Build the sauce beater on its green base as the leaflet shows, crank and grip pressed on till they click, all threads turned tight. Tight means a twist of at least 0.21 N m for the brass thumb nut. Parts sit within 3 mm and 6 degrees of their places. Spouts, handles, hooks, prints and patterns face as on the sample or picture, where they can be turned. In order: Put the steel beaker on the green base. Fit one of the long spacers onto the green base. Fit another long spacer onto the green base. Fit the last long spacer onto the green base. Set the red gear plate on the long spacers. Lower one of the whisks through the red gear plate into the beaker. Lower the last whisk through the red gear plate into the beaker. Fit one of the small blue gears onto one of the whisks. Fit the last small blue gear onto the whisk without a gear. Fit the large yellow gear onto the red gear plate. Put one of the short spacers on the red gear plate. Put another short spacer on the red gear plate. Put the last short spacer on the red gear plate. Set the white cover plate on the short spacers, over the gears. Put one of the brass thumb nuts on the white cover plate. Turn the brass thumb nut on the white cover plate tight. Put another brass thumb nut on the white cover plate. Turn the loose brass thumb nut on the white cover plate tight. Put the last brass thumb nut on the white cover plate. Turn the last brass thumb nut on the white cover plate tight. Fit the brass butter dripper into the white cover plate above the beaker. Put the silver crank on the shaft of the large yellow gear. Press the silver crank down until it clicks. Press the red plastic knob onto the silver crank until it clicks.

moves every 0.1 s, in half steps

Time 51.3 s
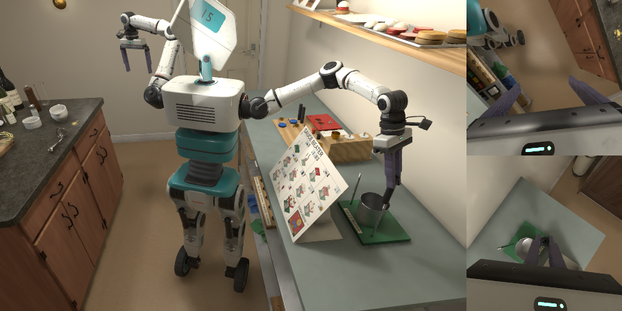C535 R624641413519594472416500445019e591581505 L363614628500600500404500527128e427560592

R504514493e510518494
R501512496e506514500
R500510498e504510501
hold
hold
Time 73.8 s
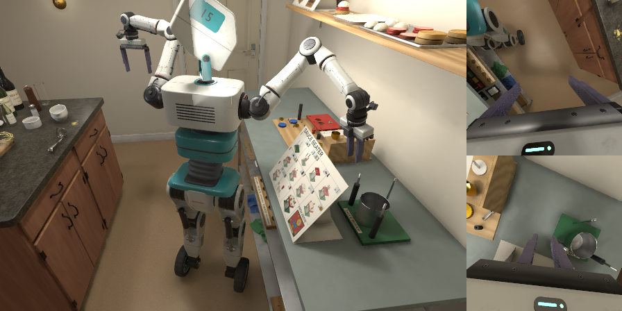C535 R619657478523597508536499407036e576565534 L363615628500600500404500527128e427560592

R494508604503484497500
R496506604503484497500
R494504606503484497500
R492506605503484497500
R492506603502484499500
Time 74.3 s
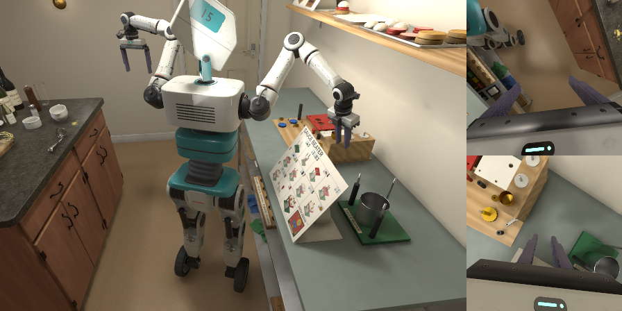C535 R617659507524596513550499413036e562564552 L363615628500600500404500527128e427560592

R494506604502484499500
R494506606505486497500
R494504606505486497500
R492504605505484497500
R494506606505484497500
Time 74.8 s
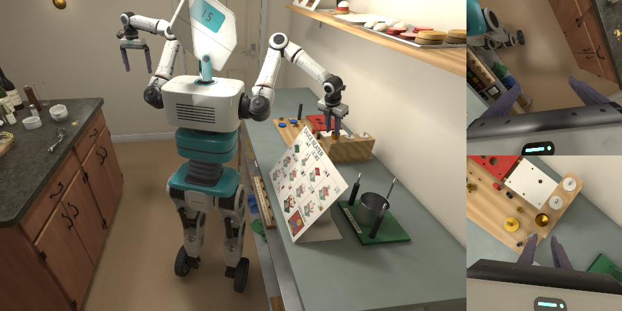C535 R615661537525595519562500422036e546567565 L363615628500600500404500527128e427560592

R494506604503484497500
R494506606503484497500
R492508605505484497500
R492508605505484497500
R494508604505484497500
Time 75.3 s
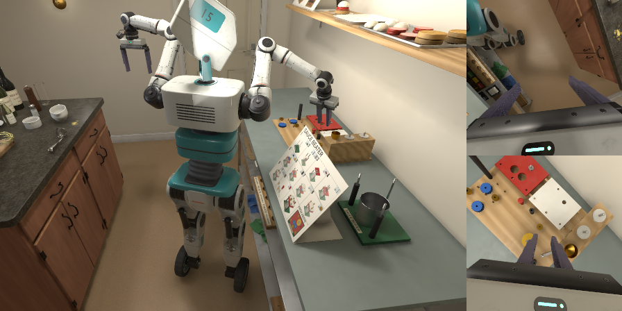C535 R614663566524594525573500432036e533572574 L363614628500600500404500527128e427560592

R492510603505484497500
R492510605505484497500e476518514
R492510605505486497500e481518512
R492510603505486497500e484520513
R492510603505484497500e490522514
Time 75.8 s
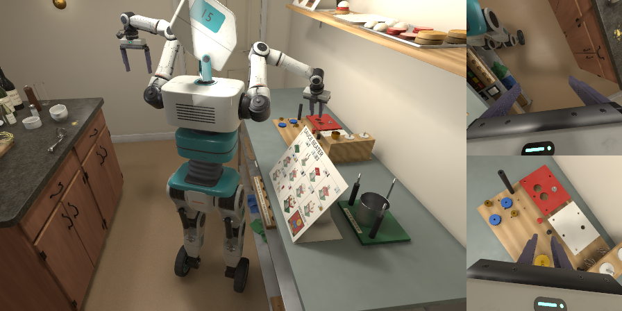C535 R611666595522592532582500443036e526578578 L363614628500600500404500527128e427560592

R492510605505484497500e495524513
R494510606505484497500e499526512
R494510604504484499500e505528514
R492510603504484499500e509526513
R492510603505486497500e512526511
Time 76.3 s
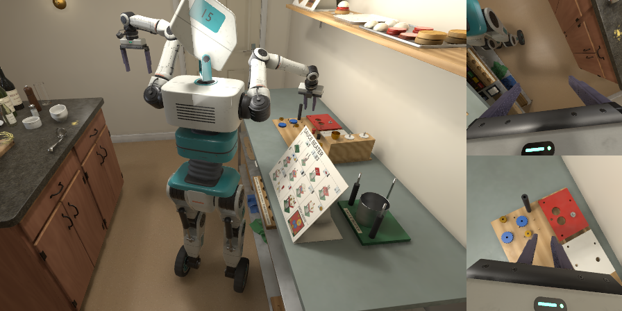C535 R609669625518591538590500456036e526586582 L363614628500600500404500527128e427560592

R492510603505486497500
R492510605505484497500
R492510603505484497500
R493508601506486500500
R494508596506486500500
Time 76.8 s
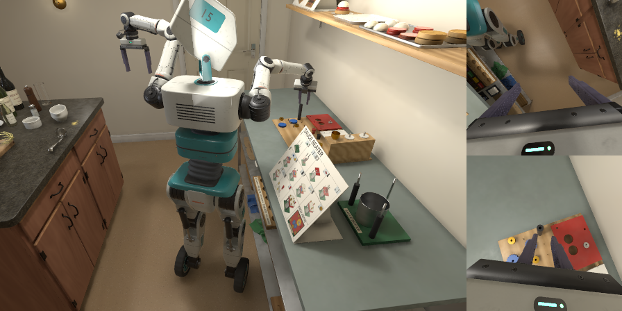C535 R607672653513589543595500470036e534596585 L363615628500600500404500527128e427560592

R497506569504488499500
R499504543502494499500
R501500521502498499500
hold
hold
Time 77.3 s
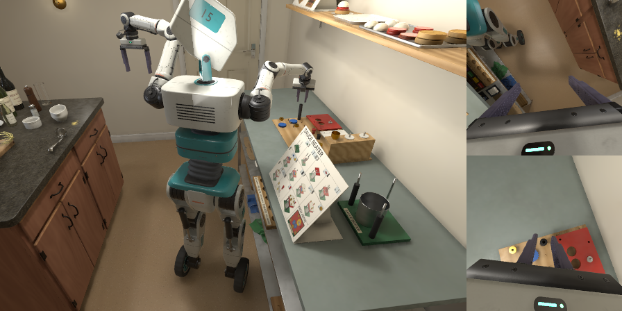C535 R606673662512589545597500474036e540602585 L363615628500600500404500527128e427560592

R502514500
R502530499
R502544499
R502550499
R500546500
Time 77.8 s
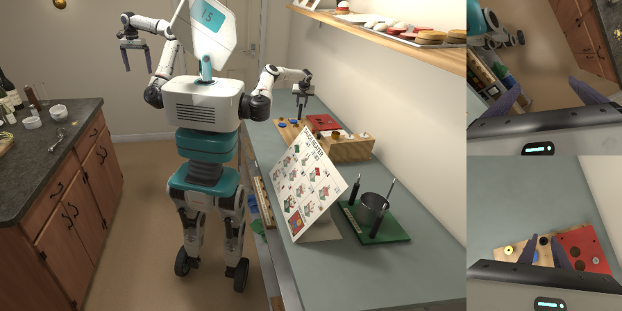C535 R607683661512589545597500474036e541606586 L363615628500600500404500527128e427560592

R500534500
R498518500
hold
R500500500
hold
R500500500500500500464
hold
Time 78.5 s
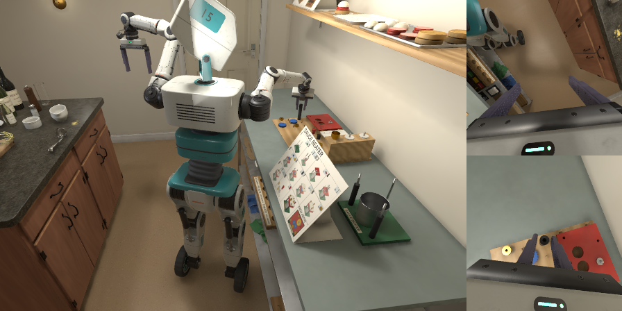C535 R607687661512588545597500474036e541609586 L363615628500600500404500527128e427560592

hold
hold
hold
hold
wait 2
R500482500
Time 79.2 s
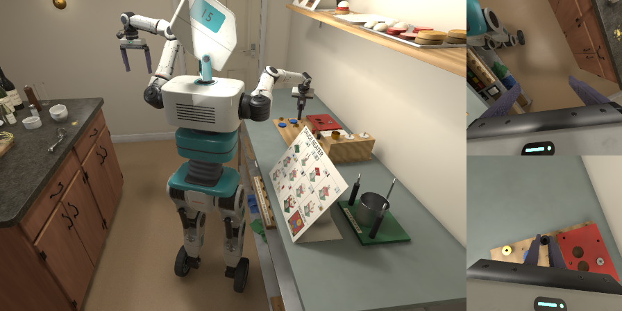C535 R607686662512588545597500474019e541609586 L363615628500600500404500527128e427560592

R500464498
R504450483500504500500
R507446463500510500500
R513452433500518500500
R517464407500524500500e454444493
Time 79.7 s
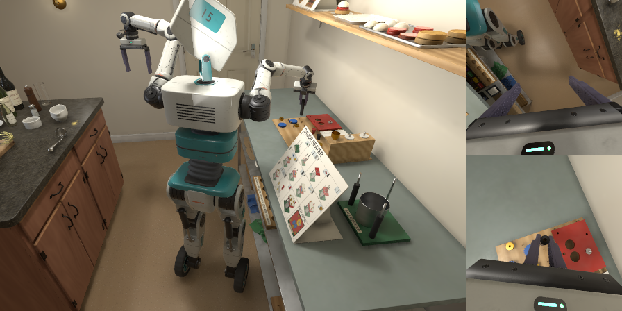C535 R608674653516588545594500466019e534599586 L363615628500600500404500527128e427560592

R520468398500526500500e462446488
R520468396498526501500
R522468396498528501500
R522468396498528500500
R521468394498528500500
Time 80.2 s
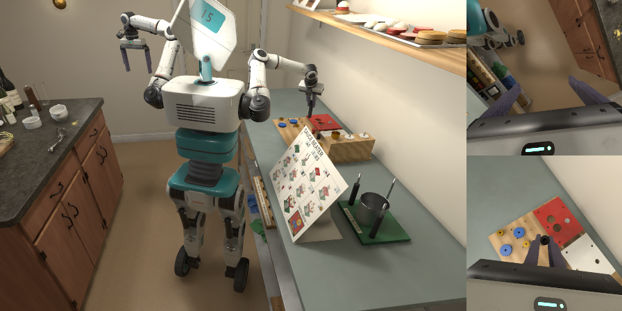C535 R614665625527588540583500444019e525586582 L363614628500600500404500527128e427560592

R521468394498528501500
R522468396498528501500
R523468394498528500500e498470485
R521468394500526500500
R521468394500526500500
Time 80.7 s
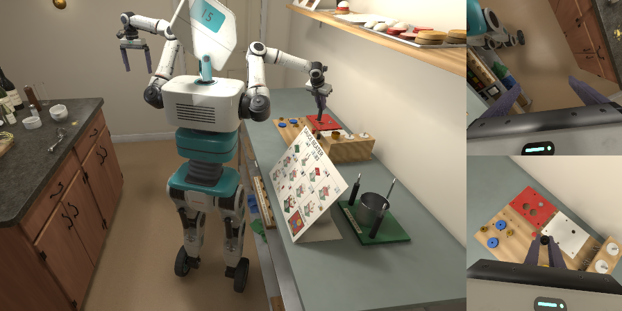C535 R620656595536588531565500424019e523578578 L363614628500600500404500527128e427560592

R520468396498528501500
R520468396498528501500
R520468396498528500500
R521468394500528500500e517474482
R519472393500528500500e524474479
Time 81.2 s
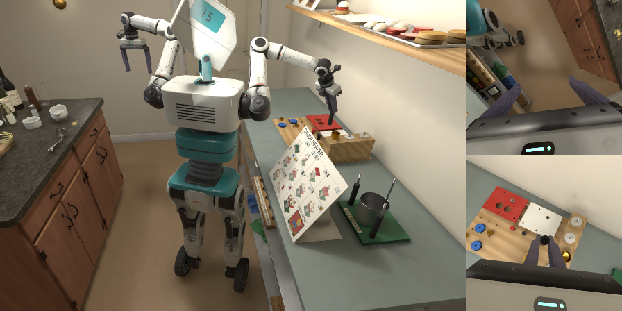C535 R625648569542588521545500411019e527571574 L363615628500600500404500527128e427560592

R519478391498528500500e527480482
R521482392498528500500
R519486391500528500500
R520490389500528500500
R520492389498528500500
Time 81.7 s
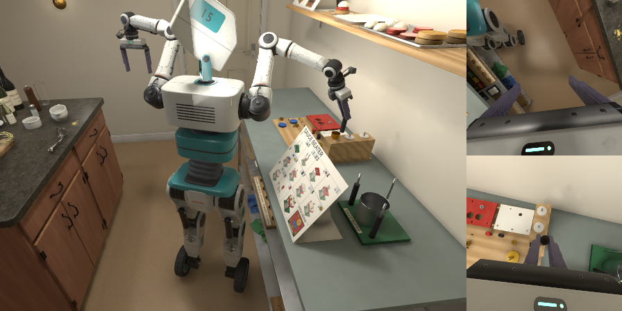C535 R631642535546588509517501402019e537566568 L363615628500600500404500527128e427560592

R520494389498528500500
R519496391498530500500
R520496389498530500500
R518494389498528500500
R518494389500528500500
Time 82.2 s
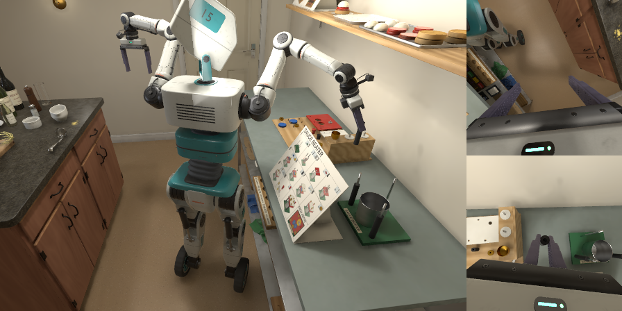C535 R636641504546588495490500401019e553565560 L363615628500600500404500527128e427560592

R520494389500528500500e557496455
R517496391498528500500
R517496391499528498500
R517494391499530498500
R517494391500530500500
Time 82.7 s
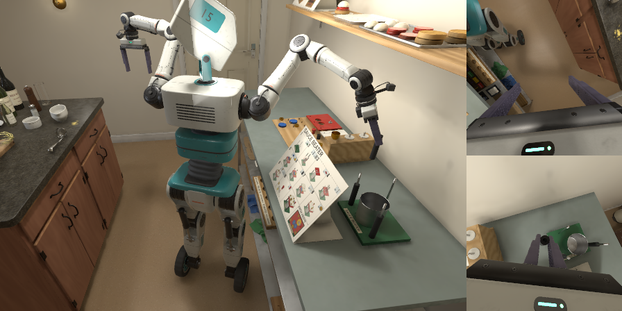C535 R641639473544588483463500407019e569566546 L363615628500600500404500527128e427560592

R516494395500526500500
R514496404498524500500
R510500435498518500500
R506504467499510498500
R501502486
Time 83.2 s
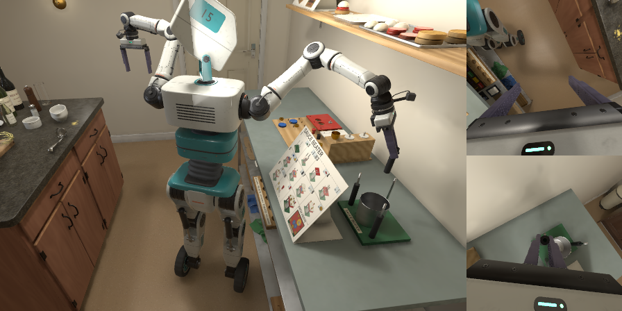C535 R644639452539588475446500416019e580570534 L363614628500600500404500527128e427560592

R500500494
R500500498
hold
hold
hold
R507500496
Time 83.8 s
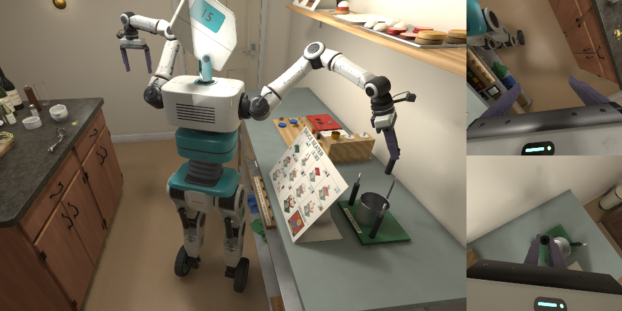C535 R644639451540588475446500416019e580570533 L363615628500600500404500527128e427560592

R518504488
R527506482
R532508479
R522510485
R510512494
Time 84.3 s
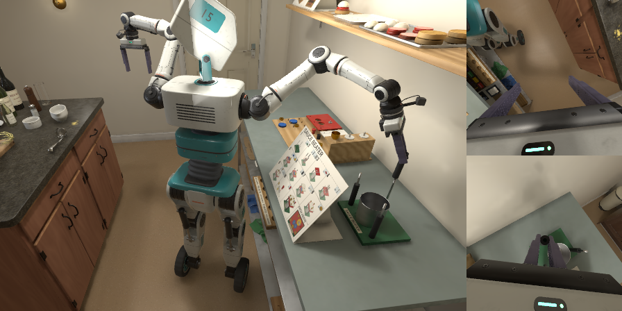C535 R650641447539588475446500416019e584573528 L363614628500600500404500527128e427560592

R502510499
R500510500
hold
hold
hold
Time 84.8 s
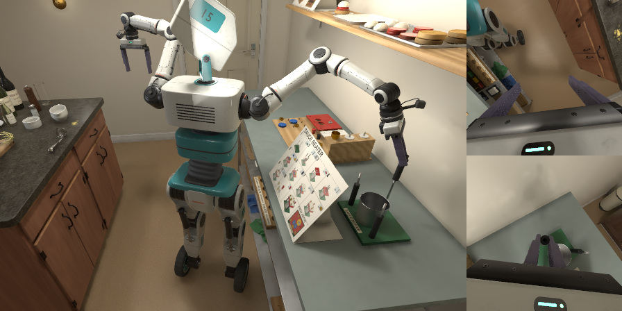C535 R651643447540588475446500416019e585573527 L363614628500600500404500527128e427560592

R500510500
R500520500
R500524500
R500522500
R500514500
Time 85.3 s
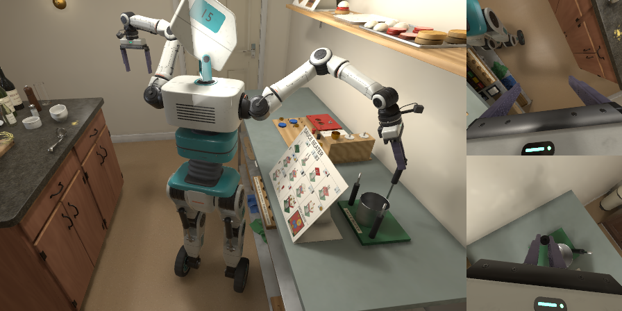C535 R651647447540588475446500416019e585574527 L363615628500600500404500527128e427560592

hold
R500510500
hold
hold
R502506499
R505502497
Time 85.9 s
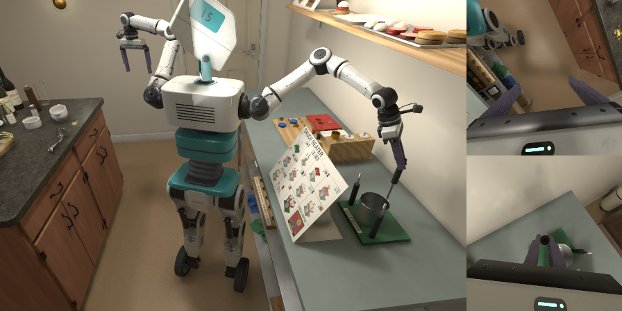C535 R651647447540588474446500416019e585574527 L363615628500600500404500527128e427560592

R501502502
R497502505
R498502501
R499502496
R502502499
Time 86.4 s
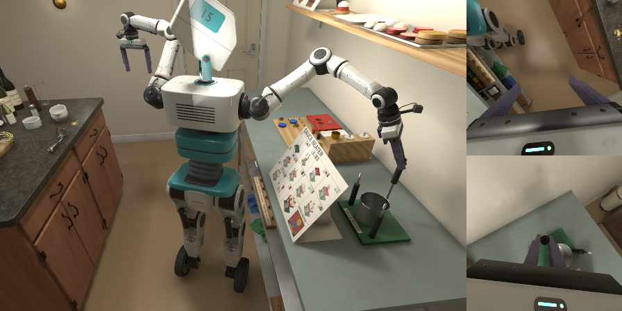C535 R651647447540588475446500416019e585574527 L363615628500600500404500527128e427560592

R503502503
R500498502
R496498501500500500500
hold
R502502500
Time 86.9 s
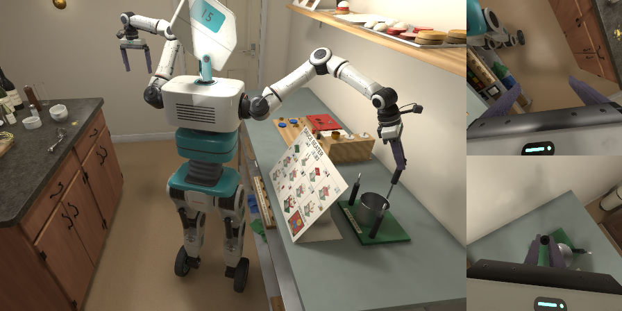C535 R650647447540588474446500416019e585574527 L363614628500600500404500527128e427560592

R502504500
R502504500
R500502500
hold
hold
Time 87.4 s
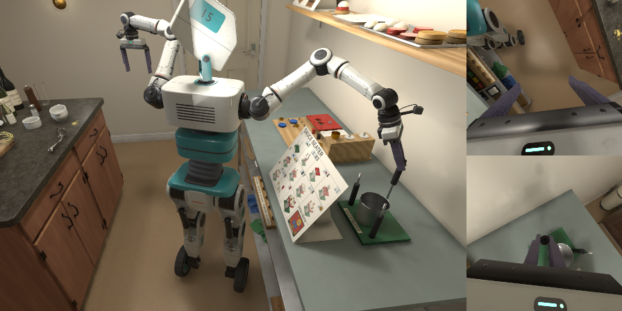C535 R651648447539588475446500416019e586574527 L363614628500600500404500527128e427560592

R500516500
R500538500
R500564500
R500584500
R500594500
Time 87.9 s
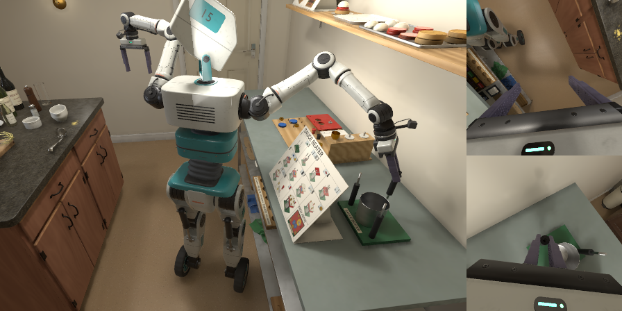C535 R651664447539588474446500416019e588577525 L363615628500600500404500527128e427560592

R500592500
R500582502
R500568502
R500548502
R500528500
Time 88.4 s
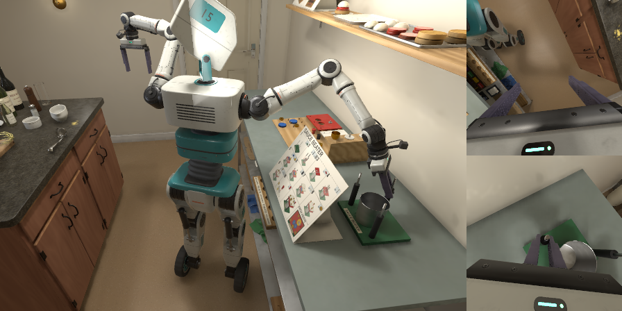C535 R651683447539588474446500416019e592583519 L363614628500600500404500527128e427560592

R500512500
hold
hold
R500500500500500500513
hold
hold
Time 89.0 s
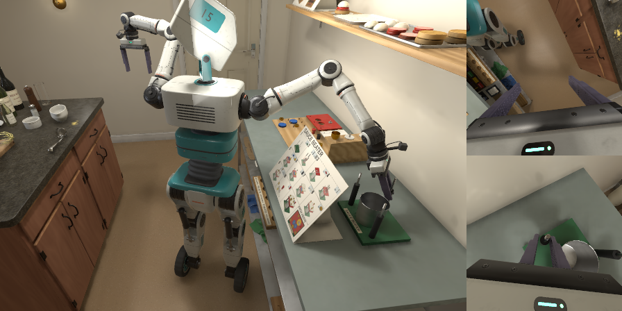C535 R651684447539588474446500416032e592583518 L363615628500600500404500527128e427560592

hold
R500500500
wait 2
R500484500
R500464500
R500436502
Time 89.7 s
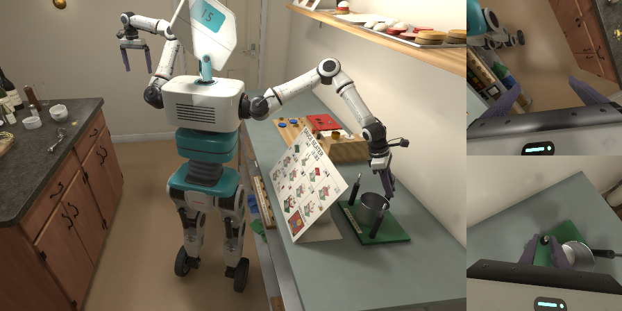C535 R651678447539588474446500416032e591582520 L363614628500600500404500527128e427560592

R501414504
R501408511
R503420519501498502500
R505448536505496505500
R509478554506494508500
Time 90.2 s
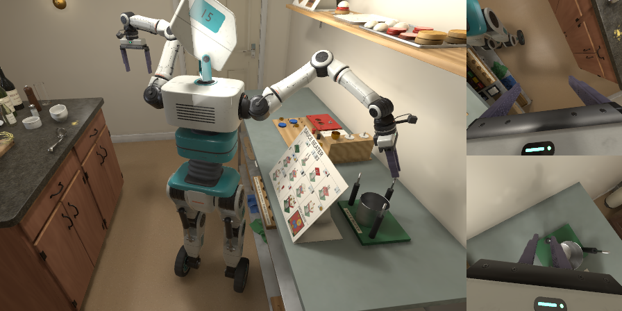C535 R652659453538590477447501415032e587576528 L363615628500600500404500527128e427560592

R511498577505492512500
R515508597507490512500
R515512605507488512500
R513512604507488514500
R513510602507490514500
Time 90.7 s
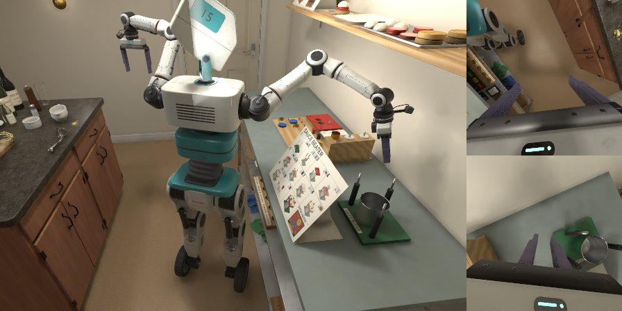C535 R655661480528595486456500410032e584579540 L363615628500600500404500527128e427560592

R513510596507490514500
R510508573506492510500
R507504545505494505500
R503502521
hold
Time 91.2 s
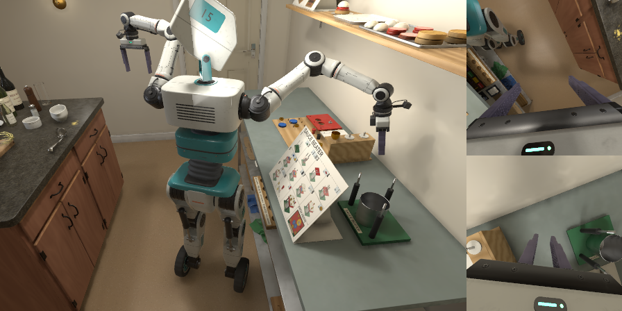C535 R657662495522597490461500408032e583581545 L363615628500600500404500527128e427560592

hold
hold
B500500504
B500500516
B500500532
R499498504 L496502499 B500500547
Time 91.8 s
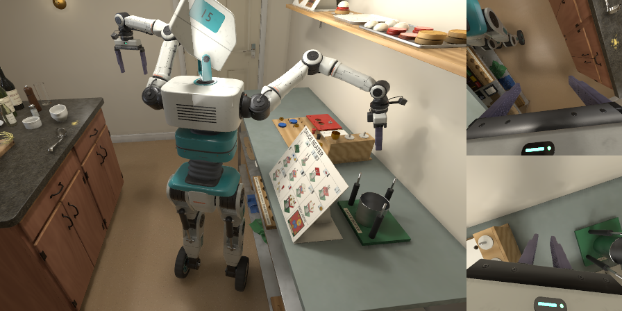C535 R658662508523597492467500406032e581581550 L355614621500600500402500520128e424560590

B500500558
R499498502 B500500565
R499500502 B500500566
B500500563
B500500556
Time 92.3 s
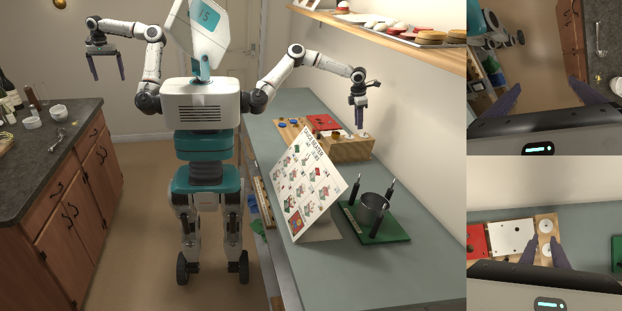C535 R654662557524597498491500400032e569581578 L333615592500600500400500496128e407560579

R501500498 B500500544
R502500497 B500500528
L502498501 B501500512
R502502497 L503498502 B508500502
B522500499
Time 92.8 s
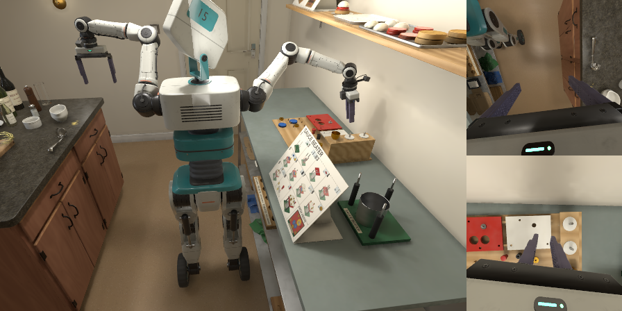C535 R651662571524597500498500400032e563581589 L328614584500600501401500489128e401560574

B537500499
B547500499
R499500504 B547500499
B539500500
B525500500
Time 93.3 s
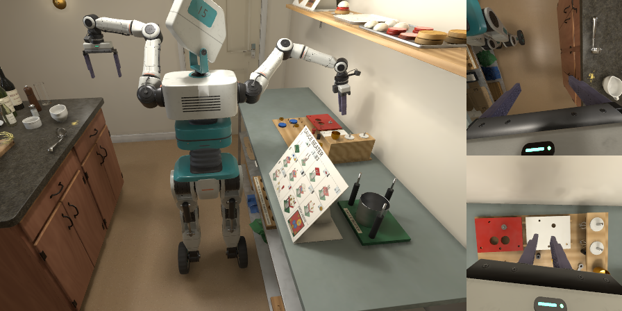C535 R648662595525597499498500400032e560581611 L325615609500600500401500489128e399560597

hold
hold
hold
hold
hold
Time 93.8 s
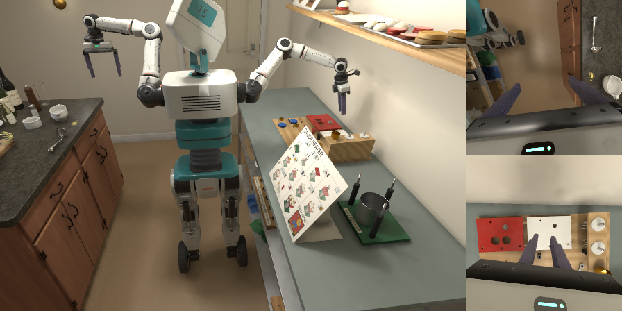C535 R648662595525597500498500400032e560581613 L325615609500600500401500489128e398560599

hold
hold
hold
hold
R497500515500498503500
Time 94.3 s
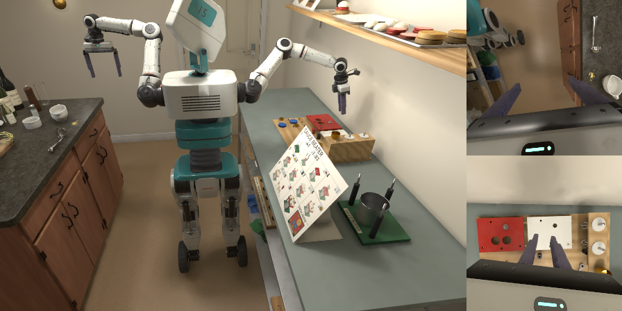C535 R648662595524597500498500400032e560581613 L325615609500600500401500489128e398560599

R492502531499496504500
R487518552500494507500
R482536569500494510500
R481552573499492512500
R481560573499492512500
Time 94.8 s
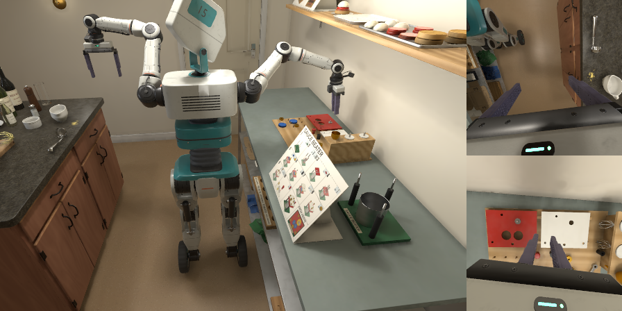C535 R644671612516599500505499400032e560586617 L325615609500600500401500489128e398560599

R480564575502492511500
R480562575502492511500
R481562573499492512500
R481562573499492512500
R481560570500492510500
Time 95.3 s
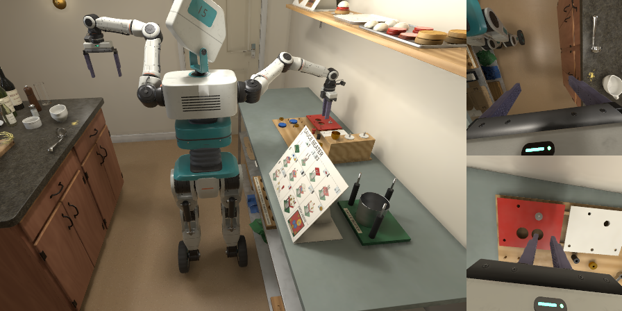C535 R638689632505600500512499401032e563600620 L325614609500600500401500489128e398560599

R483556564501492508500
R486540549501494506500
R493524530499496504500
R497512515500498503500
hold
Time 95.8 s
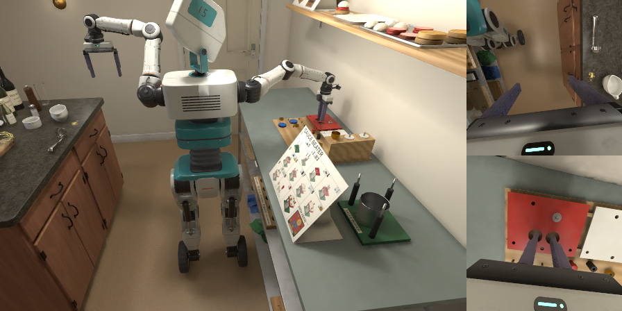C535 R636697642500600499516499401032e567610620 L325614609500600500401500489128e398560599

hold
hold
R500514500
R500530500
R502536501
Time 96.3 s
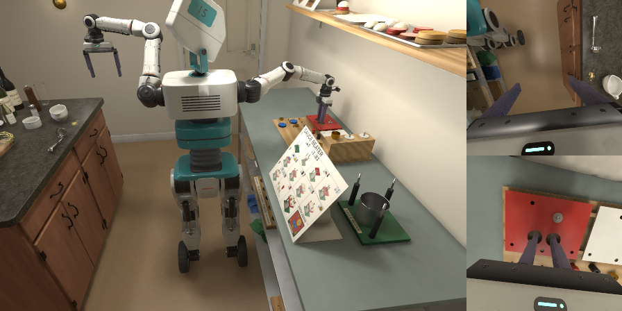C535 R636700642500600500516500401032e567612619 L325615609500600500401500489128e398560599

R500532503
R500520500
hold
hold
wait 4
R498500499
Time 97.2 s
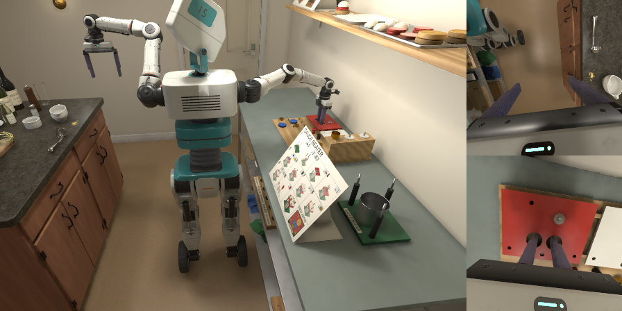C535 R636705642500600500516500401032e568615619 L325615609500600500401500489128e398560599

hold
hold
hold
R500500500500500500468
hold
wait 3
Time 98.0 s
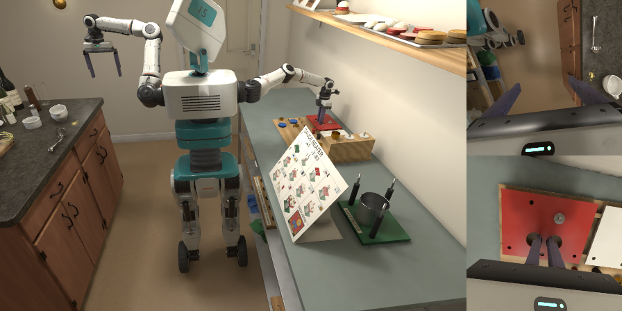C535 R636705642500600500516500401016e567615619 L325615609500600500401500489128e398560599

hold
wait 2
R501484498
R502466494
R503450472501496498500
R505440446501494498500
